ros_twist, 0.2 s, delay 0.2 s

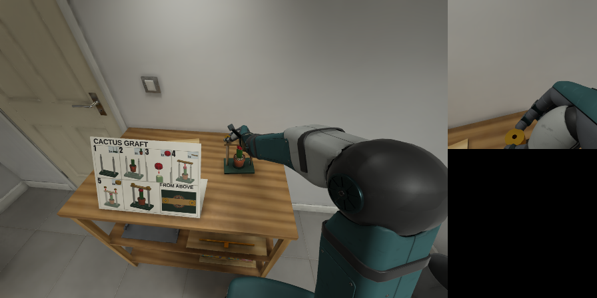R 593 316 197, 25 74 -63, 95 -32 0, 12, tips 16 27 125, 15 64 125, 7 45 66. Base. Head 14 43. Camera 20 193 674, 71 18 -68, 25 -97 0

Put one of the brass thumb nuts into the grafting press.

twist: {linear: {x: 0.002, y: -0.001, z: -0.009}, angular: {x: 0.03, y: 0.00, z: -0.02}}
gripper: {position: 0.000}
thumb: {thumb_x: 0.000, thumb_y: 0.000, thumb_z: 0.000}
index: {index_x: 0.000, index_y: 0.000, index_z: 0.000}
middle: {middle_x: 0.000, middle_y: 0.000, middle_z: 0.000}
cmd_vel: {linear: {x: 0.000, y: 0.000}, angular: {z: 0.00}}
head: {pan: 0.00, tilt: 0.00}
